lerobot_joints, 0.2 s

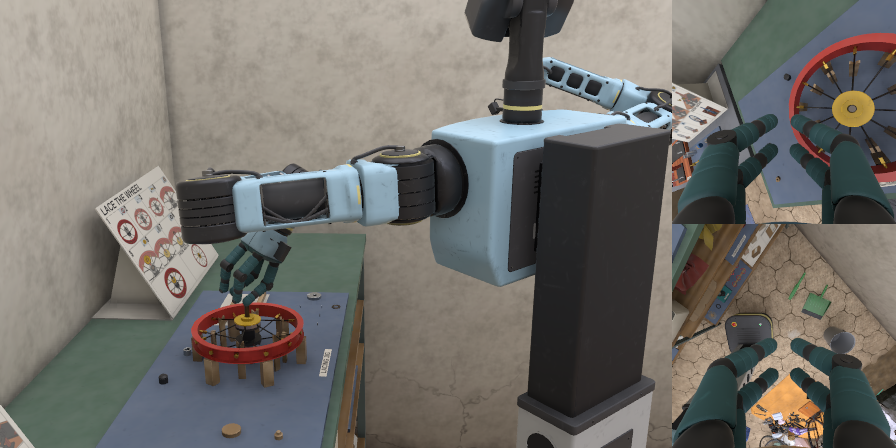R joints 112 88 -85 127 -72 111 -48, 333 -340 333, 0 0 -100, 1 -100 0, 13, tips 19 -14 131, 19 15 131, -19 15 131, -19 -14 131. L joints 86 71 -97 133 -122 109 -14, 382 355 187, 13 56 -82, 31 -81 -50, 12, tips 18 14 131, 19 -14 131, -19 -14 131, -19 14 131. Torso joints 755. Base. Camera -688 904 683, 77 -56 -30, -59 -81 -2
{"right_j1.pos": 112.1, "right_j2.pos": 88.1, "right_j3.pos": -85.3, "right_j4.pos": 127.1, "right_j5.pos": -72.5, "right_j6.pos": 110.6, "right_j7.pos": -48.1, "right_grip.pos": 11, "right_thumb_x.pos": 19.0, "right_thumb_y.pos": -14.4, "right_thumb_z.pos": 130.7, "right_index_x.pos": 18.6, "right_index_y.pos": 14.5, "right_index_z.pos": 131.0, "right_middle_x.pos": -18.6, "right_middle_y.pos": 14.7, "right_middle_z.pos": 130.6, "right_ring_x.pos": -18.6, "right_ring_y.pos": -14.0, "right_ring_z.pos": 130.6, "left_j1.pos": 85.8, "left_j2.pos": 71.0, "left_j3.pos": -97.2, "left_j4.pos": 132.7, "left_j5.pos": -122.3, "left_j6.pos": 109.0, "left_j7.pos": -14.5, "left_grip.pos": 11, "left_thumb_x.pos": 18.4, "left_thumb_y.pos": 14.4, "left_thumb_z.pos": 131.2, "left_index_x.pos": 18.6, "left_index_y.pos": -14.3, "left_index_z.pos": 131.2, "left_middle_x.pos": -18.6, "left_middle_y.pos": -14.4, "left_middle_z.pos": 131.3, "left_ring_x.pos": -18.6, "left_ring_y.pos": 14.4, "left_ring_z.pos": 131.1, "t1.pos": 754.8, "forward.pos": 0.0, "left.pos": 0.0, "turn_left.pos": 0.0}

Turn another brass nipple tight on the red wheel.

{"right_j1.pos": 112.1, "right_j2.pos": 88.2, "right_j3.pos": -85.3, "right_j4.pos": 127.2, "right_j5.pos": -72.4, "right_j6.pos": 110.6, "right_j7.pos": -48.1, "right_grip.pos": 11, "right_thumb_x.pos": 19.1, "right_thumb_y.pos": -13.7, "right_thumb_z.pos": 130.8, "right_index_x.pos": 18.6, "right_index_y.pos": 14.1, "right_index_z.pos": 131.0, "right_middle_x.pos": -18.6, "right_middle_y.pos": 13.8, "right_middle_z.pos": 130.5, "right_ring_x.pos": -18.6, "right_ring_y.pos": -14.0, "right_ring_z.pos": 130.6, "left_j1.pos": 84.0, "left_j2.pos": 69.1, "left_j3.pos": -93.0, "left_j4.pos": 126.9, "left_j5.pos": -119.9, "left_j6.pos": 106.7, "left_j7.pos": 10.9, "left_grip.pos": 11, "left_thumb_x.pos": 18.4, "left_thumb_y.pos": 14.7, "left_thumb_z.pos": 131.3, "left_index_x.pos": 18.6, "left_index_y.pos": -14.0, "left_index_z.pos": 131.0, "left_middle_x.pos": -18.6, "left_middle_y.pos": -14.8, "left_middle_z.pos": 131.4, "left_ring_x.pos": -18.6, "left_ring_y.pos": 14.7, "left_ring_z.pos": 131.3, "t1.pos": 754.7, "forward.pos": 0.0, "left.pos": 0.0, "turn_left.pos": 0.0}
